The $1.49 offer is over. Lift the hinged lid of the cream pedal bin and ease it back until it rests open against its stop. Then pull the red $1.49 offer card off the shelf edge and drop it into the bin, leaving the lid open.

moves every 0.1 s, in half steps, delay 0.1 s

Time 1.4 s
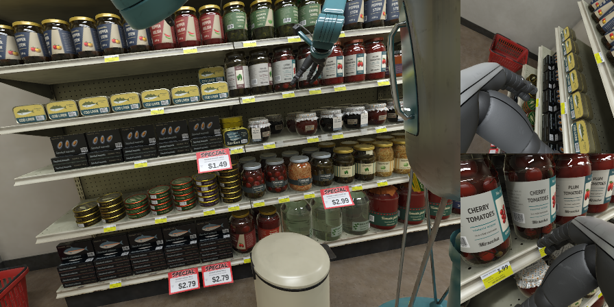C513 R570490463455569557575494566096t515488623i521606624m504606625e609412453 L483441402487532594587458526096t515512623i521394624m504394625e482462320

hold
R502502500498502502500t500506501i500494501m500494500
R506504503492504503500t500511501i500489501m500488500e525512515
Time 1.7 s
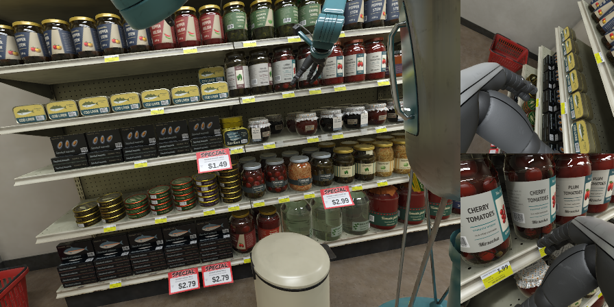C513 R570490463455569557575494566096t515488623i521605624m504606625e609412453 L483441402487532594587458526096t515512623i521394624m504394625e482462320

R514508503483508508500t500511501i500488501m500488500
R521514506475512511500t500512500i500488500m500488500
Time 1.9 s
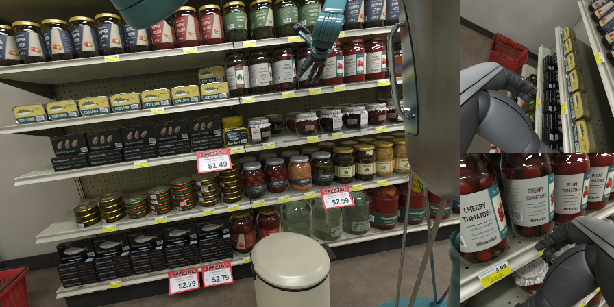C513 R570490463455571555576499565086t515496624i521597626m504598625e612413454 L483441402487532594587458526096t515512623i521394624m504394625e482462320

R527520507466516515500t500505500i500498500m500498500
R533526507460520520500t500511501i500494501m500496500e608538525
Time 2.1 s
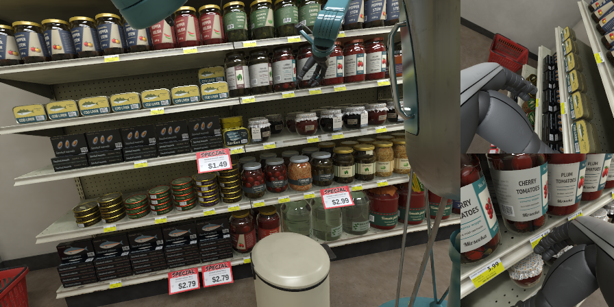C513 R573492463454574549579509560074t515502624i521590626m504592625e618415456 L483441402487532594587458526096t515512623i521394624m504394625e482462320

R536532504456522522500t500503500i500498500m500497500e612554522
R538540500456524522500t500504500m500495500
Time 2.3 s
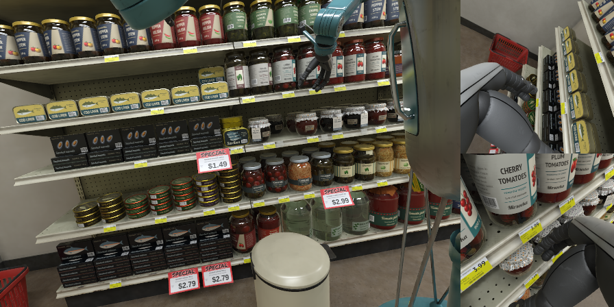C513 R577496464451577541582525551069t515506625i521589626m504591625e629419458 L483441402487532594587458526096t515512623i521394624m504394625e482462320

R537548494457526524500i500499499m500495500
R537556488459526524500t500502500m500499500
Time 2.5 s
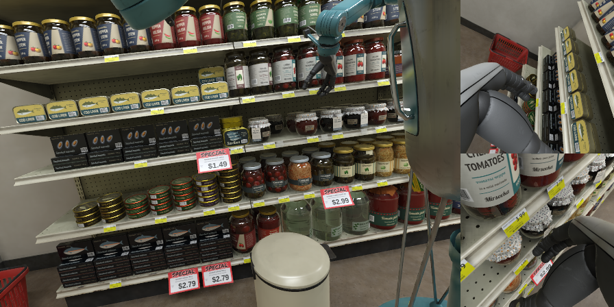C513 R581500463448579533584539538065t515508625i521587626m504588625e641425460 L483441402487532594587458526096t515512623i521394624m504394625e482462320

R538566480461526524500t501516499i500490500m500494500
R539576474461526524500t500499500i500499500m500499500
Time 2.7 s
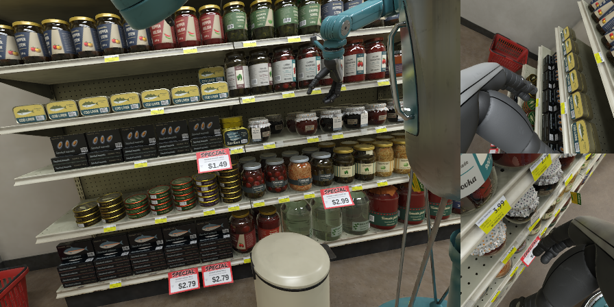C513 R584507461443578526582552523063t515509625i521587625m504586625e652434460 L483441402487532594587458526096t515512623i521394624m504394625e482462320

R536586466463526524500t500497500
R532594461465526525500i500503500e584620448
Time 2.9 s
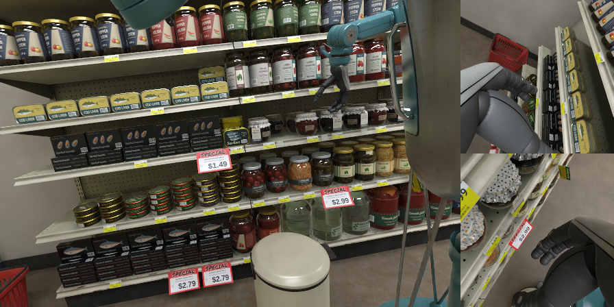C513 R588515458438576521578562507055t516514625i521583626m504584625e662446457 L483441402487532594587458526096t515512623i521394624m504394625e482462320

R529600455469524523500i500501500e572598441
R527604453474522521500e558570442
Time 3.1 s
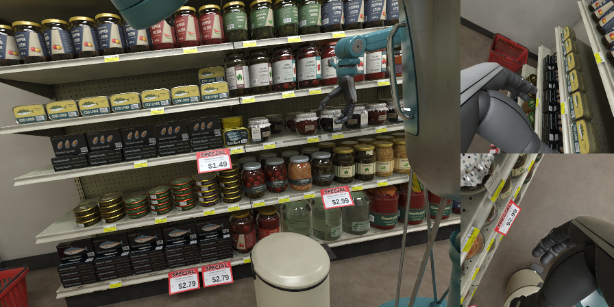C513 R591526453433572518572569492061t515509625i521585625m504585625e671459452 L483441402487532594587458526096t515512623i521394624m504394625e482462320

R519604450478520520500e537548456
R513604449482516516500e522544466
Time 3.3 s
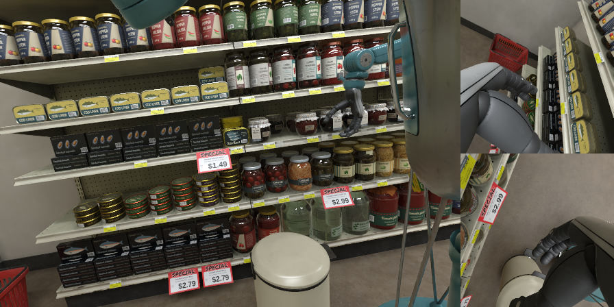C513 R593537448429568517565573480061t515509625i521585625m504585625e677467445 L483440402487532594587458526096t515512623i521394624m504394625e482462320

R509604449485514512500e514560461
R503604448489512511500e514580447
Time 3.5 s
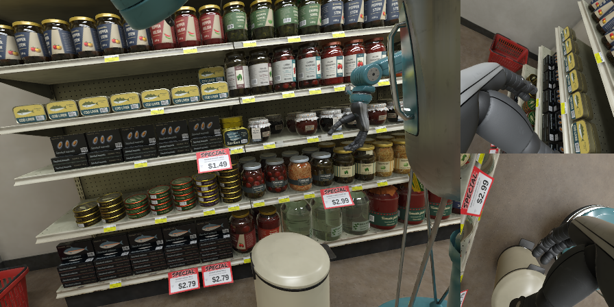C513 R594548442426565517559575472061t515509625i521585625m504585625e680472442 L483441402487533594587458526096t515512623i521394624m504394625e482462320

R497606447491508509500e505592436
R491606447493506507500e491582447
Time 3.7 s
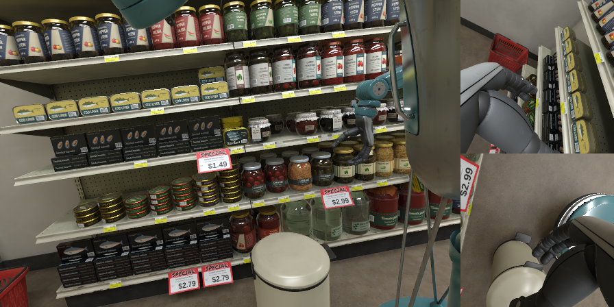C513 R594560437424562518554577466061t515509625i521585625m504585625e681480436 L483441402487532594587458526096t515512623i521394624m504394625e482462320

R487604446e480574458
R483602448500502502500e470572461
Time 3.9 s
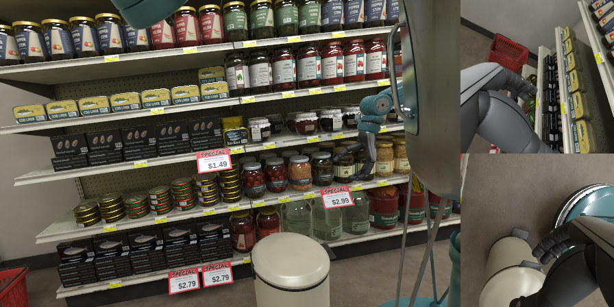C513 R593571431422560518552578464061t515509625i521585625m504585625e680490430 L483441402487532594587458526096t515512623i521394624m504394625e482462320

R479602450502500498500e462572458
R473600451502500496500e452572459
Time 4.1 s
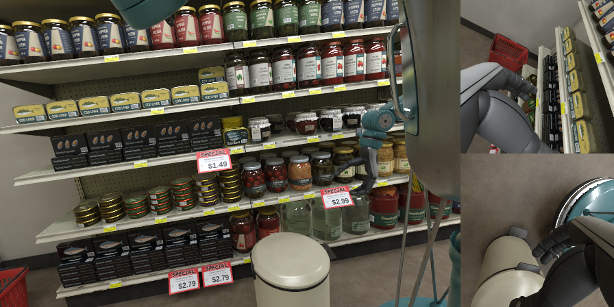C513 R591582425422560519551578464061t515509625i521585625m504585625e677498425 L483441402487533594587458526096t515512623i521394624m504394625e482462320

R469598453505498492500e442570458
R464596456507496491500e431566465
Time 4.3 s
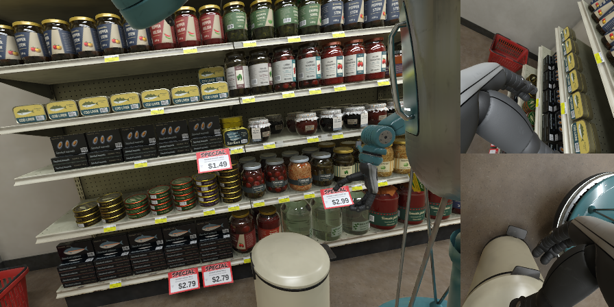C513 R587593420423561519552578465061t515509625i521585625m504585625e672506421 L483441402487532594587458526096t515512623i521394624m504394625e482462320

R458592457509494489500
R456588461509492487500
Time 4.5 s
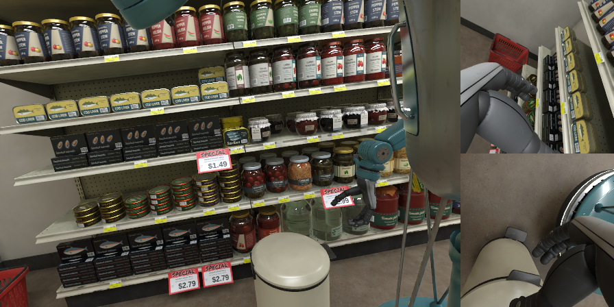C513 R583604415425563520556577469061t515509625i521585625m504585625e664513417 L483441402487532594587458526096t515512623i521394624m504394625e482462320

R459576468510492485500
R465564472510494485500
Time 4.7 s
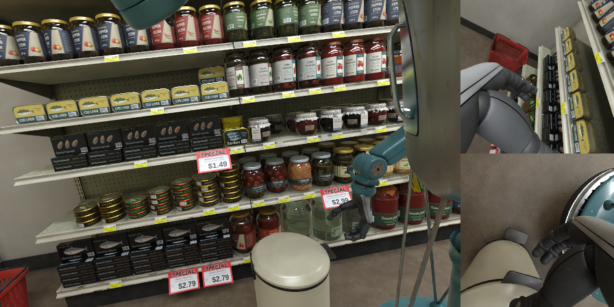C513 R578613411427566520560575473061t515509625i521585625m504585625e655519412 L483441402487532594587458526096t515512623i521394624m504394625e482462320

R472548479507496489500
R481534486505496492500
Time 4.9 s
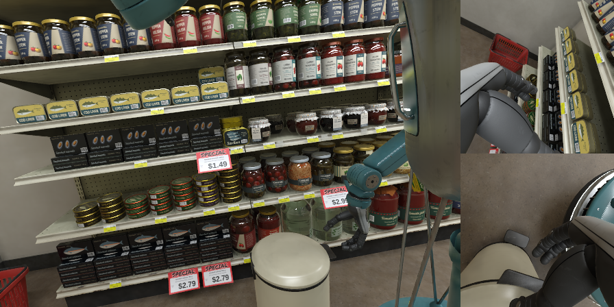C513 R574620409430568520565573477061t515509625i521585625m504585625e647523408 L483440402487532594587458526096t515512623i521394624m504394625e482462320

R490518495
R496506498
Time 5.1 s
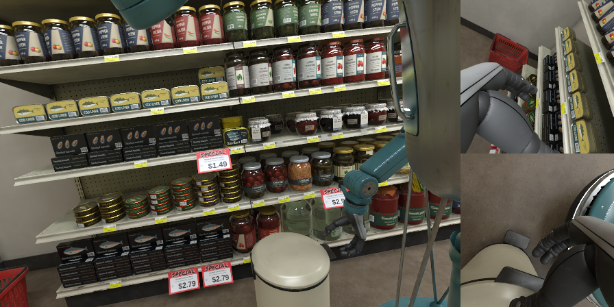C513 R573623408431570521566572479061t515509625i521585625m504585625e642525406 L483440402487532594587458526096t515512623i521394624m504394625e482462320

hold
hold
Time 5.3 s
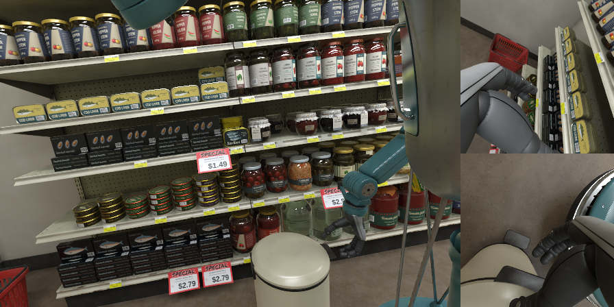C513 R572623407431570521567572479061t515509625i521585625m504585625e641525405 L483440402487532594587458526096t515512623i521394624m504394625e482462320

hold
R496504504
R487508505
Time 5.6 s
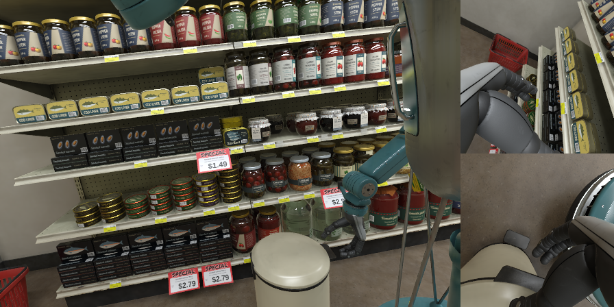C513 R572623408431570521567572479061t515509625i521585625m504585625e641525405 L483441402487532594587458526096t515512623i521394624m504394625e482462320

R475512505502502500500
R469512507
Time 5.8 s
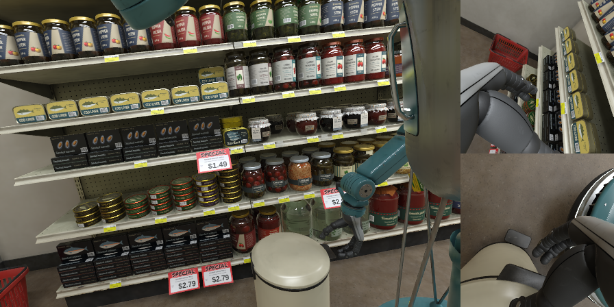C513 R570624408431570521567572479061t515509625i521585625m504585625e639526405 L483441402487532594587458526096t515512623i521394624m504394625e482462320

R467506507
R473496505
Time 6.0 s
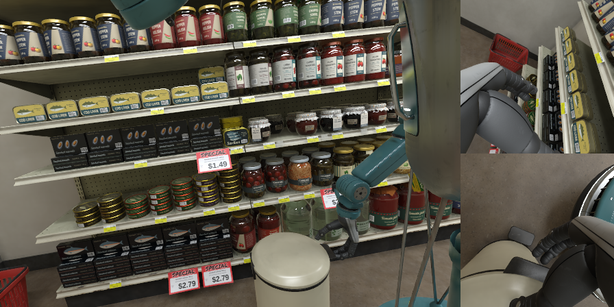C513 R567625409431569522566572479061t515509625i521585625m504585625e635526404 L483441402487532594587458526096t515512623i521394624m504394625e482462320

R479476504
R488456501500498500500
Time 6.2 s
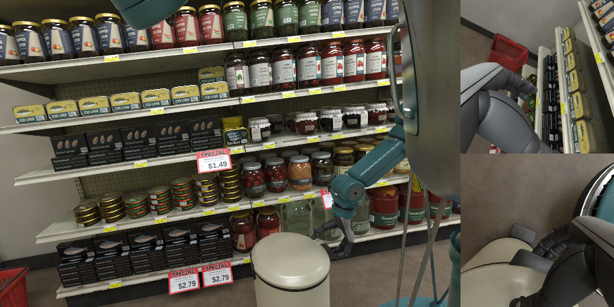C513 R564624410432570522566572479062t515509625i521585625m504585625e632527405 L483441402487532594587458526096t515512623i521394624m504394625e482462320

R488434501502498502500e533494509
R484418498502496504500e535492510
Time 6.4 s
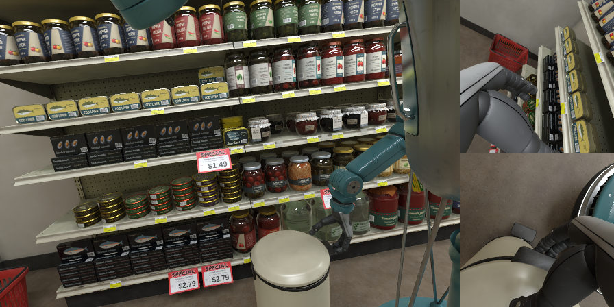C513 R563619410431570521567572480063t515509625i521587625m504586625e634526406 L483440402487532594587458526096t515512623i521394624m504394625e482462320

R476404498503496506500i500498500
R468398497503496506500i500497500
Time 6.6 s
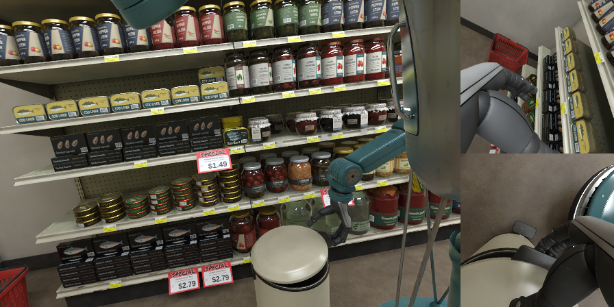C513 R561609409430569521566573481063t515509625i521587625m504586625e638525407 L483440402487532594587458526096t515512623i521394624m504394625e482462320

R460400496503494506500
R452402497503494506500m500498500
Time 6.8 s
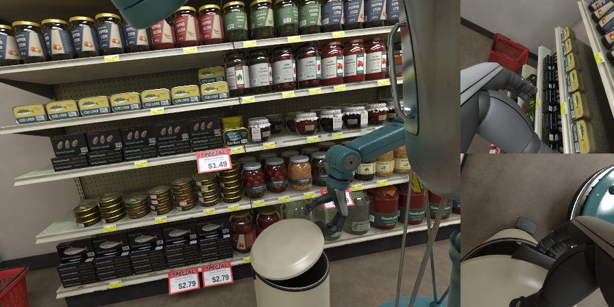C513 R558598409428567521565574483062t515509625i521585625m504587625e640524409 L483441402487532594587458526096t515512623i521394624m504394625e482462320

R444406496503496508500e475504505
R436412495503496508500e462506500
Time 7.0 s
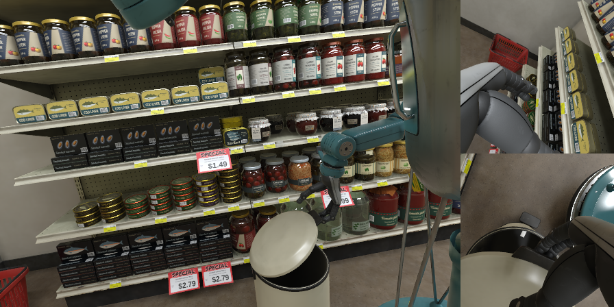C513 R552588409426565520563576486062t515509625i521585625m504587626e639524411 L483441402487532594587458526096t515512623i521394624m504394625e482462320

R428420495501494506500e442502514
R424426494501494506500i500501500m500497499e429496525
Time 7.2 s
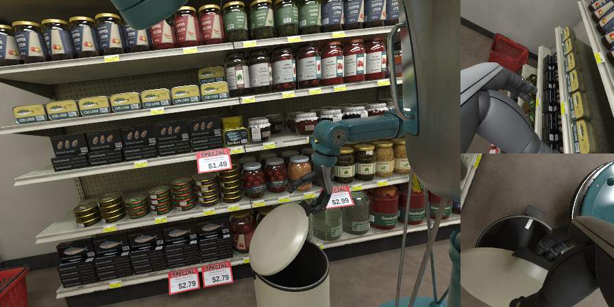C513 R545579408424562519561578488062t515509625i521585625m504587626e636525411 L483441402487532594587458526096t515512623i521394624m504394625e482462320

R418434494503496506500
R412442493503496506500
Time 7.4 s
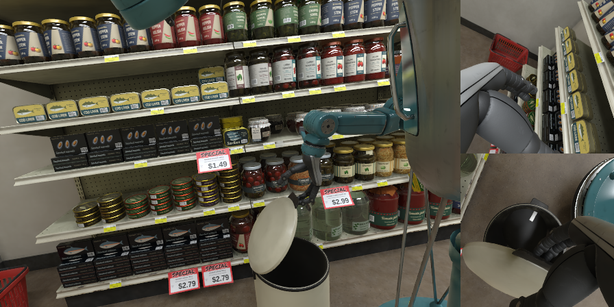C513 R537571408423561518560579490062t515509625i521585625m504586625e628524414 L483441402487532594587458526096t515512623i521394624m504394625e482462320

R410452493503494506500e415486507
R412460495503494506500e413472527
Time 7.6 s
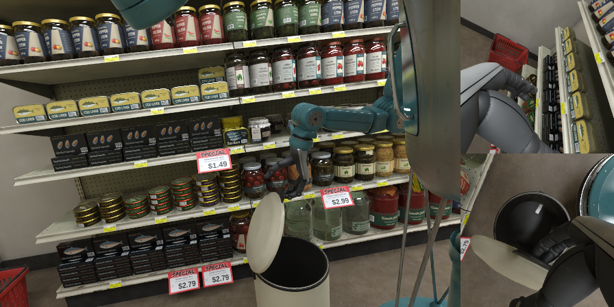C513 R527565407421559518558581492062t515509625i521585625m504585625e619524414 L483440402487532594587458526096t515512623i521394624m504394625e482462320

R418470496502496504500e416464534
R424478494500498504500e423462528
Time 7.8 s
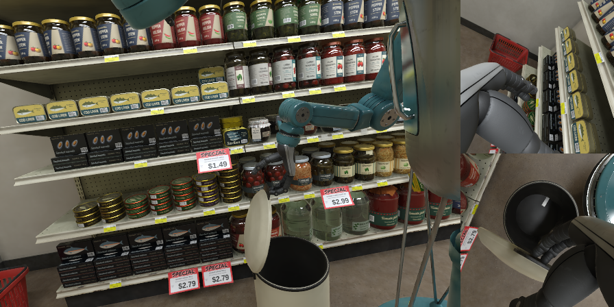C513 R517561407419557517557582494062t515509625i521585625m504585625e610521417 L483440402487532594587458526096t515512623i521394624m504394625e482462320

R434486495500498502500e434466519
R444492498500498502500e445468510
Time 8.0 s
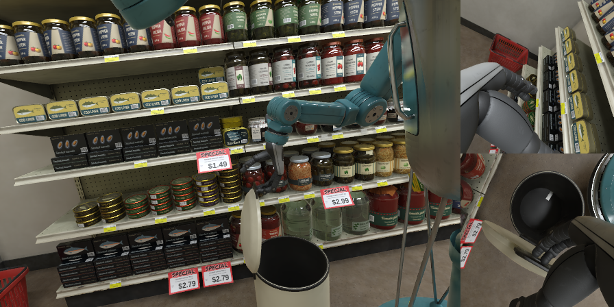C513 R509559406419556516556583495061t515509625i521585625m504585625e601517420 L483441402487532594587458526096t515512623i521394624m504394625e482462320

R454496499m499499501e453470507
R462496498m500500501e459472506
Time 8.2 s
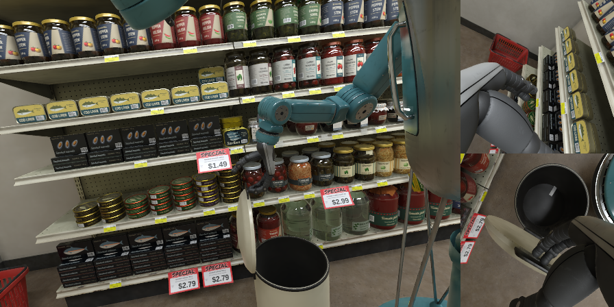C513 R504558406418556516556583495061t515509625i521585625m504584625e595514421 L483440402487532594587458526096t515512623i521394624m504394625e482462320

R468500497500500500500m500501501e468482501
R474500499m500501500
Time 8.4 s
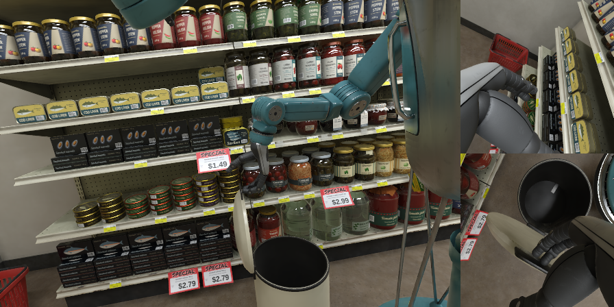C513 R500558406418555516555583495061t515509625i521585625m504584626e590510422 L483441402487532594587458526096t515512623i521394624m504394625e482462320

R482500500
R488500499
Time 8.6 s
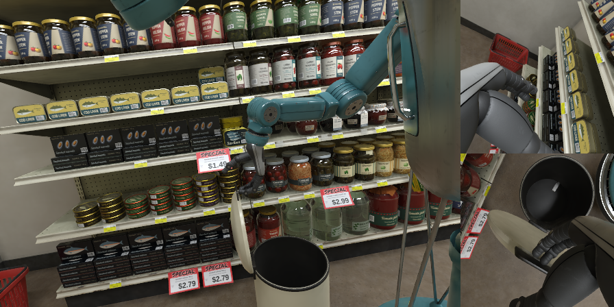C513 R497558406418556516556583495062t515509625i521585625m504585626e587509422 L483441402487532594587458526096t515512623i521394624m504394625e482463320

hold
hold
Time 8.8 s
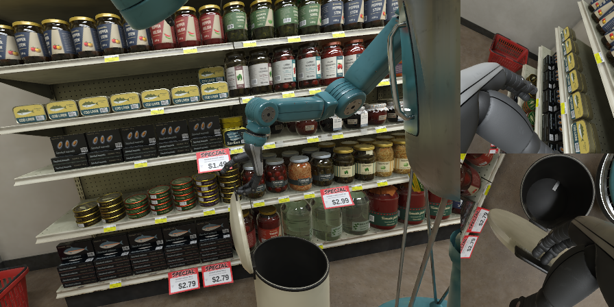C513 R496558406419556516556583495062t515509625i521585625m504585625e586509421 L483440402487532594587458526096t515512623i521394624m504394625e482462320

R506500501504500502500t500502500i500497500m500497500
R514500503506500505500t500507500i500491500m500492500
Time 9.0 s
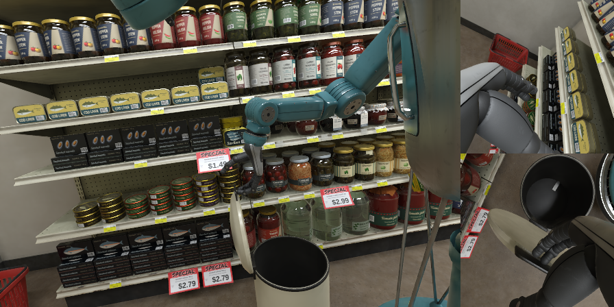C513 R496558406418556516556583495062t515509625i521585625m504586625e586509421 L483440402487532594587458526096t515512623i521394624m504394625e482462320

R523502512511500507500t500511500i500488500m500488500
R530504523515500510500t500511500i500488500m500488500
